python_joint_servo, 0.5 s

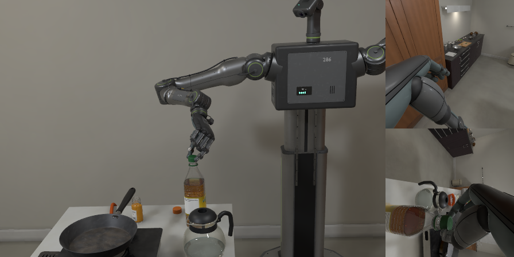R joints -8 77 130 39 -53 -5, 522 -539 1136, 41 -49 -77, 77 64 0, 15, tips 18 34 147, 17 81 148, 8 54 74, -12 51 67, -26 50 60. L joints 46 120 138 92 -82 114, 433 413 1534, 49 -24 -84, -62 -77 -15, 114, tips 18 13 147, 25 -124 148, 5 -124 149, -15 -125 145, -33 -123 122. Torso joints 888. Camera 1987 -413 1656, -96 -8 -27, -7 100 -6
right.servo_j([-0.132, 1.343, 2.267, 0.678, -0.923, -0.094])
right.gripper.move(0.015)
right.move_thumb(0.018, 0.034, 0.147)
right.move_index(0.017, 0.081, 0.148)
right.move_middle(0.008, 0.054, 0.074)
right.move_ring(-0.012, 0.051, 0.067)
right.move_little(-0.026, 0.050, 0.060)
left.servo_j([0.804, 2.098, 2.412, 1.607, -1.423, 1.995])
left.gripper.move(0.114)
left.move_thumb(0.018, 0.013, 0.147)
left.move_index(0.025, -0.124, 0.148)
left.move_middle(0.005, -0.124, 0.149)
left.move_ring(-0.015, -0.125, 0.145)
left.move_little(-0.033, -0.123, 0.122)
torso.move(0.888)

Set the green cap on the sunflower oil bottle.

right.servo_j([-0.138, 1.317, 2.260, 0.667, -0.924, -0.115])
right.gripper.move(0.000)
right.move_thumb(0.021, 0.065, 0.136)
right.move_index(0.023, 0.050, 0.138)
right.move_middle(0.008, 0.053, 0.075)
right.move_ring(-0.012, 0.050, 0.067)
right.move_little(-0.025, 0.049, 0.061)
